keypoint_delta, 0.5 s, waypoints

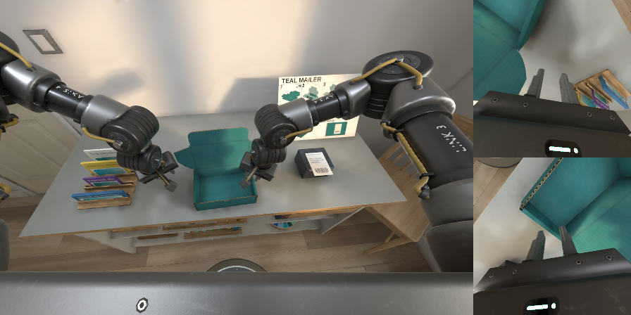R 57 550 334, -12 97 22, -91 -20 36, 30. L -249 522 326, -9 93 35, -85 11 -51, 32. Base. Head 0 53. Camera 664, 0 80 61, 100 0 0

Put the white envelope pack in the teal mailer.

R508501503441496426473497469 L359461564539514433498512472 B500500500
